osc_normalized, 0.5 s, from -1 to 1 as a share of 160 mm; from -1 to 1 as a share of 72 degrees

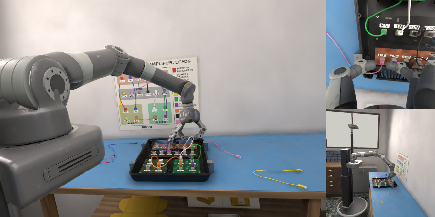R 756 -74 69, 3 -6 -100, -37 93 -7, 25, tips 0 -23 158, 30 125 157, 0 24 159, -30 125 157. Base. Camera -128 -424 437, 85 50 -19, 49 -87 -8

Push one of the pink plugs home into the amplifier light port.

[-0.028, -0.090, 0.406, -0.358, -0.135, 0.011, 0.71, 0.000, 0.000, 0.000, 0.000, 0.000, 0.000, 0.000, -0.026, 0.001, 0.000, 0.000, 0.000, 0.000, 0.000, 0.000]
